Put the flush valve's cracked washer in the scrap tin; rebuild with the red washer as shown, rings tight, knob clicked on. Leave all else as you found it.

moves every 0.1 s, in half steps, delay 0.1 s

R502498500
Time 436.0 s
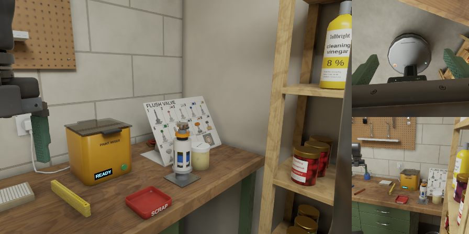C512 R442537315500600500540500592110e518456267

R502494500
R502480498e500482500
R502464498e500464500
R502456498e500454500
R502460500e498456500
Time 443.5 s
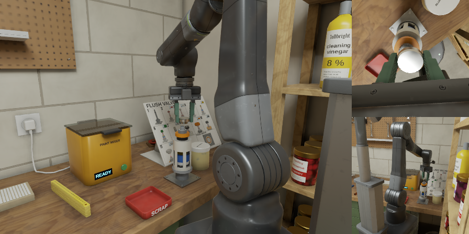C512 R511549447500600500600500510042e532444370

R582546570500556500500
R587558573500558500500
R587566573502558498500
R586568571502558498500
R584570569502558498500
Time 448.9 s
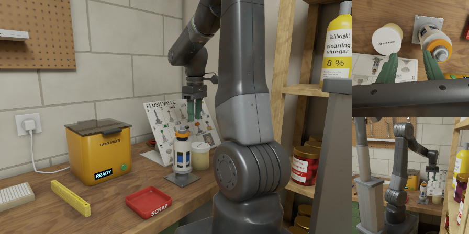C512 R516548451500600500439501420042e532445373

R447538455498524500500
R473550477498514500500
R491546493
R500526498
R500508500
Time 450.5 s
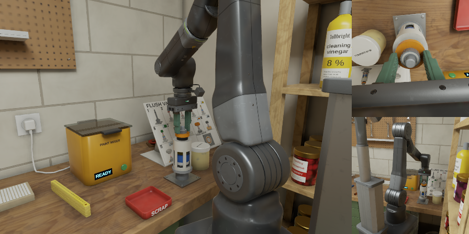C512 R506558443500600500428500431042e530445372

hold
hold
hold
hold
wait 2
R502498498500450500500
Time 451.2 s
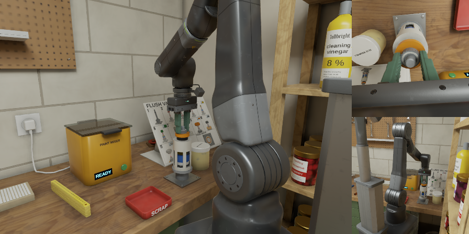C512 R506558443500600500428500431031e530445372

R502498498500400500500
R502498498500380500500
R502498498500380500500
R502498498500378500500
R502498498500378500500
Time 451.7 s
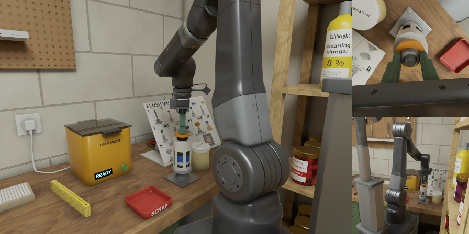C512 R506558443500600500522500402031e530445372

R502498498500378500500
R502498500500380500500
R502498500498380500500
R502500500498378500500
R502500500500378500500
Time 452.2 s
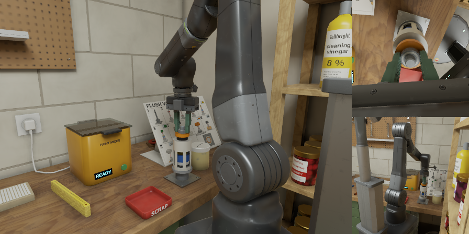C512 R506558443500600500597500477031e530445372

R500500500500378500500
R500500498500378500500
R500500500500378500500
R502500500500380500500
R502500500500380500500
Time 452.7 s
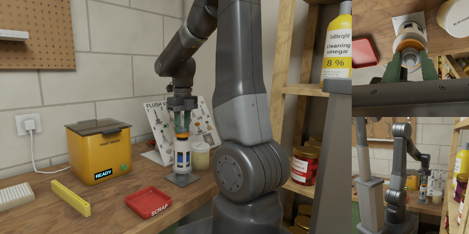C512 R506558443500600500571500570031e530445372

R502500498500378500500
R500500498500378500500
R500500498500378500500
R500500498500378500500
R500500498500380500500
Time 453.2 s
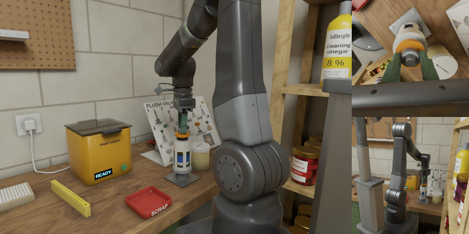C512 R506558443500600500457500590031e530445372

R502500498500380500500
R502500498500378500500
R502500498500378500500
R502500498500378500500
R500500498500386500500
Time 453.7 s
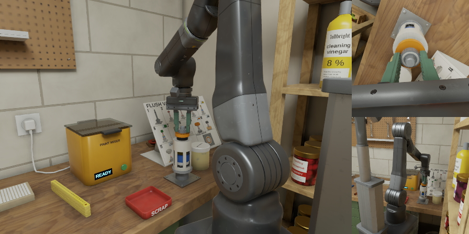C512 R506557443500600500401500512031e530445371

R502500498500428500500
hold
hold
hold
R502500498500500500510
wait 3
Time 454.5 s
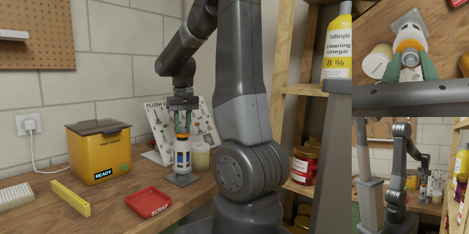C512 R506557443500600500405500469031e530445371

hold
hold
R500500500500528500500
R498500500500574500500
R500500500500608500500
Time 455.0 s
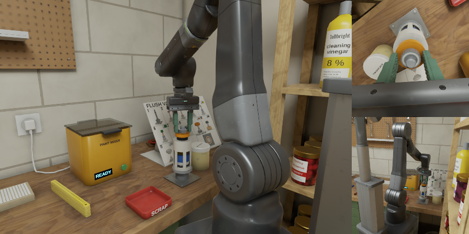C512 R506558443500600500401500484041e530445372

R500498500500620500500
R500498500500622500500
R500500498500622500500
R502500498500620500500
R502500500500620500500
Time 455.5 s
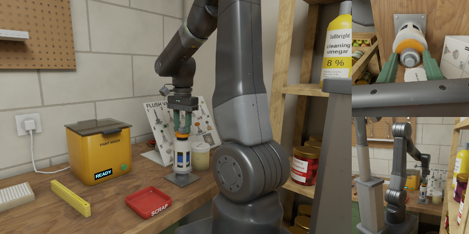C512 R506558443500600500432500574041e530445372

R500500500500622500500
R500500500500622500500
R500498498500620500500
R500498498500620500500
R500500498500622500500
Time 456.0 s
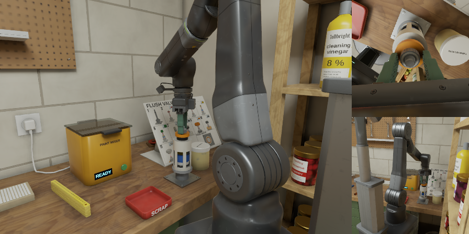C512 R506558443500600500537500593041e530445372

R502500500500622500500
R502500500500622500500
R500500500500622500500
R500500498500620502500
R500498498500620502500
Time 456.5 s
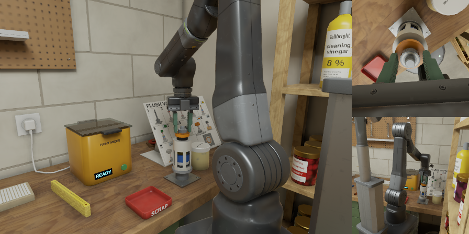C512 R506558443500600500600500496041e530445372

R502498498500622500500
R500500500500622500500
R500500500500622500500
R500500498500620500500
R500498498500620500500
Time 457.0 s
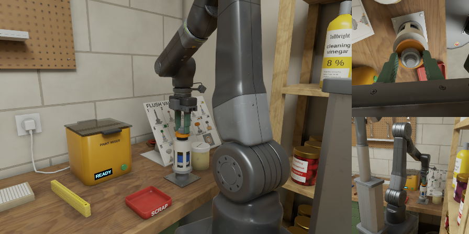C512 R506558443500600500540500408041e530445372

R500498498500622500500
R502500500500622500500
R502500500500622500500
R500500500500594500500
R500498498500546500500
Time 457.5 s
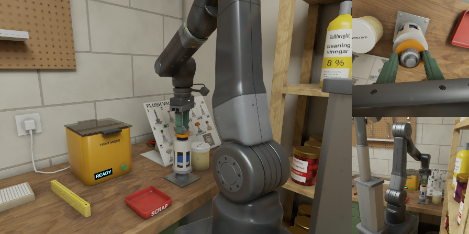C512 R506558443500600500436500423041e530445372

hold
hold
R500500500
R500500500502500500481
hold
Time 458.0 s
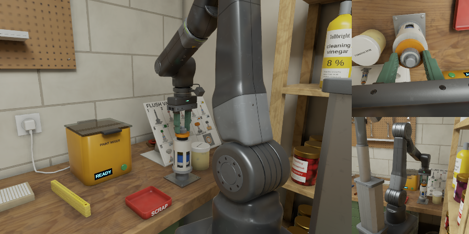C512 R506558443500600500428500431041e530445372

R502500498500500500500
hold
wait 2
R502500498500474500500
R502500498500426500500
R502500498500392500500
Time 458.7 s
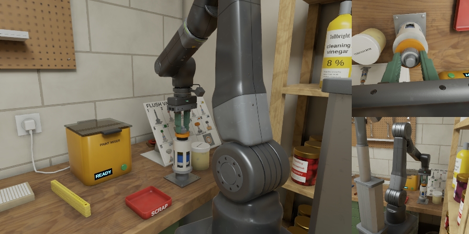C512 R506558443500600500439500421031e530445371

R502500498500380500500
R502500500500378500500
R502500500500378500500
R502500500500378500500
R502500500500378500500
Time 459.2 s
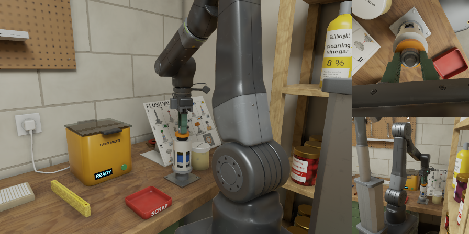C512 R506558443500600500533500405031e530445371

R502500500500380500500
R500500500500380500500
R500500500500378500500
R500500500500378500500
R500500500500378500500
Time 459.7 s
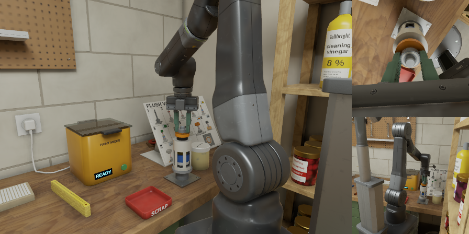C512 R506557443500600500599500488031e530445372

R500500500500378500500
R500500500500378500500
R500500500500378500500
R500500500500380500500
R500500500500380500500
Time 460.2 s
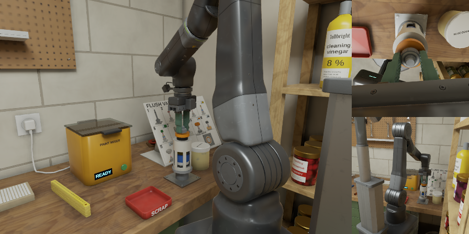C512 R506557443500600500544500590031e530445372

R500500500500378500500
R500500500500378500500
R500500500500378502500
R500500498500378502500
R500500498500378500500
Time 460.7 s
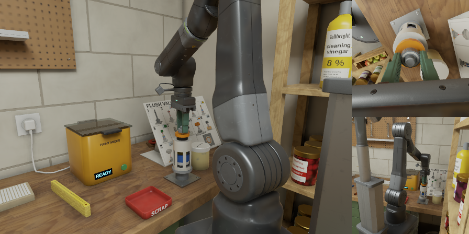C512 R506557443500600500438500579031e530445372

R500500498500380500500
R500500498500380502500
R500500498500378502500
R500500498500404500500
R500500498500454500500
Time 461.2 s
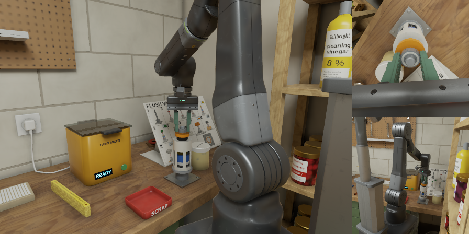C512 R506557443500600500402500480031e530445372

R500500498500488502500
hold
hold
R500500498500500500510
hold
hold
